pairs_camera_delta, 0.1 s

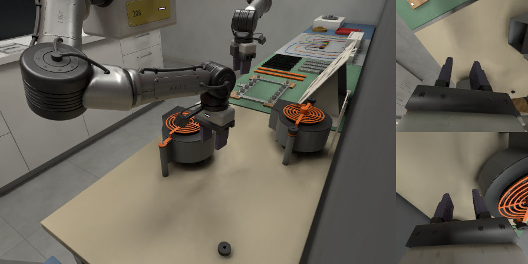R 43 21 690, 1 84 54, -72 -37 59, 42. L 168 -246 983, 1 84 54, 43 49 -76, 38. Base. Camera 535, -1 -84 -54

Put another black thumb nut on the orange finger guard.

R: position x=+4 y=+42 z=-36 rotation rx=-0.2 ry=+0.1 rz=+0.0 | L: position x=+0 y=+0 z=+0 | base forward=+0 left=+0 turn_left=+0.0
